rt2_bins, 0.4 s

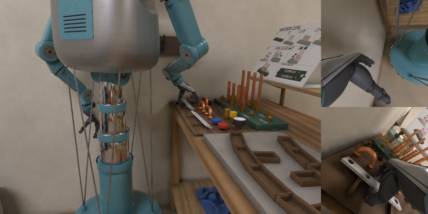R 413 -180 773, 0 0 -100, 61 -79 0, 24, tips 16 20 106, 16 74 108, 6 43 75. L 71 255 622, -52 0 -85, -85 0 52, 96, tips 15 12 123, 21 -106 124, 4 -106 125. Base. Camera -720 -690 1078, 83 50 -25, 52 -85 0

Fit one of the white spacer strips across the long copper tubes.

0 126 130 131 128 128 128 192 128 128 128 128 128 128 128 128 128 128 128 128 128 128 128 0 128 128 128 128 128 128 128 128 128 128 128 128
